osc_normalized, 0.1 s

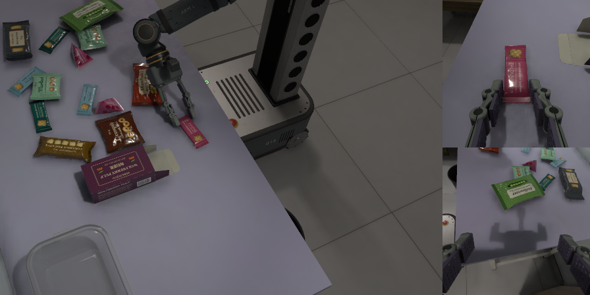R 498 -313 158, 27 74 -61, 96 -24 13, 106. L 493 356 20, -10 79 -61, 99 12 0, 36. Camera 853 1053 1049, -33 -46 -83, -88 45 10

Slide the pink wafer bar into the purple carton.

[0.000, 0.000, 0.000, 0.000, 0.000, 0.000, -1.00, 0.002, 0.001, 0.039, -0.003, -0.028, -0.007, 0.36]
